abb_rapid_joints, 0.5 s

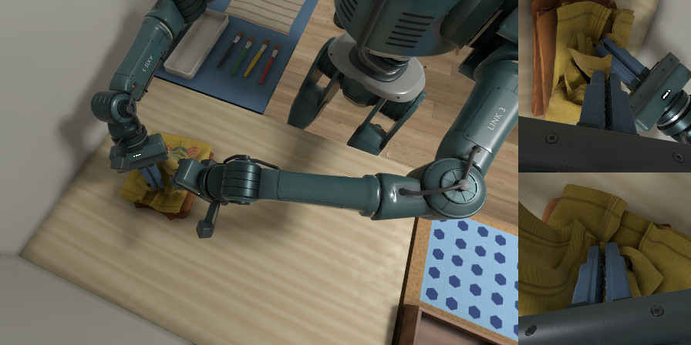R joints 70 31 -74 57 -88 64 -43, 635 -181 73, 22 41 -89, 89 -46 0, 5. L joints 79 11 -87 65 -89 41 -106, 603 -105 149, 30 -66 -69, 29 -63 73, 3. Torso joints 399. Base. Camera 631 146 684, -29 -25 -93, -68 74 1
T_ROB_R: MoveAbsJ [70.4,31.2,-74.3,57.3,-88.3,64.1,-42.8], vmax, fine, tool0;
T_ROB_R: g_MoveTo 4.9;
T_ROB_L: MoveAbsJ [78.5,10.5,-86.5,65.4,-88.9,41.1,-106.3], vmax, fine, tool0;
T_ROB_L: g_MoveTo 3.5;
Set_torso [399.0];
Set_base [0.0,0.0,0.0];

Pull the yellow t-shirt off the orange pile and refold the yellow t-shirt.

T_ROB_R: MoveAbsJ [71.7,31.9,-74.1,58.8,-88.2,65.4,-41.6], vmax, fine, tool0;
T_ROB_R: g_MoveTo 6.0;
T_ROB_L: g_MoveTo 0.0;
Set_base [-0.1,-0.1,0.0];
